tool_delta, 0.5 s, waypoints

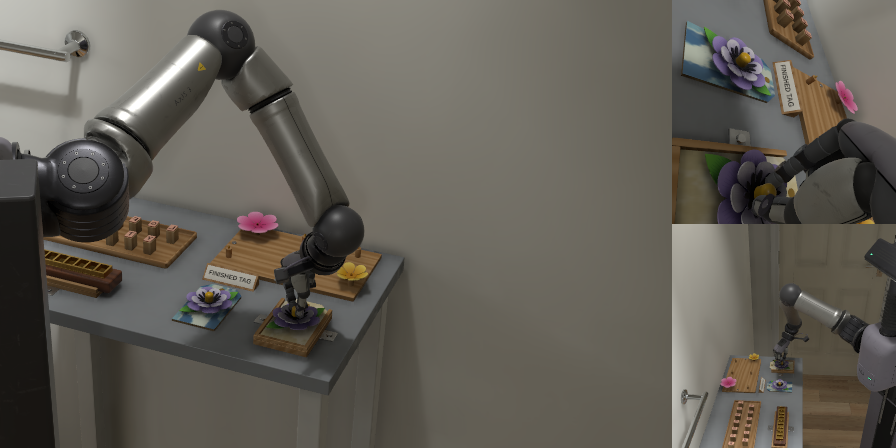R -10 913 1408, 1 100 0, -45 0 89, 3, tips 13 27 105, 14 48 106, 5 37 55, -8 35 49. Base. Camera 1753, 3 48 88, 100 -5 0

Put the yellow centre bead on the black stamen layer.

R500500500500500500505t500496500i500504500m500500501r500500500 B500500500
